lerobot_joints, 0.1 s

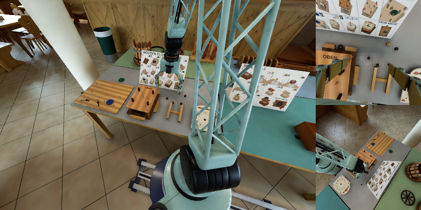R joints 22 24 128 1 28 23, 554 -210 116, 0 1 -100, -72 -69 -1, 152. Torso joints 36. Base. Head -30 50. Camera 47 172 671, 55 -32 -77, -50 -87 0
{"j1.pos": 22.2, "j2.pos": 24.2, "j3.pos": 128.0, "j4.pos": 1.4, "j5.pos": 28.2, "j6.pos": 22.7, "grip.pos": 86, "t1.pos": 36.4, "forward.pos": 0.0, "left.pos": 0.0, "turn_left.pos": 0.0, "pan.pos": -29.8, "tilt.pos": 50.5}

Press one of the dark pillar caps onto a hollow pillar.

{"j1.pos": 21.8, "j2.pos": 24.2, "j3.pos": 128.0, "j4.pos": 0.1, "j5.pos": 28.2, "j6.pos": 24.3, "grip.pos": 86, "t1.pos": 36.4, "forward.pos": 0.0, "left.pos": 0.0, "turn_left.pos": 0.0, "pan.pos": -29.8, "tilt.pos": 50.5}
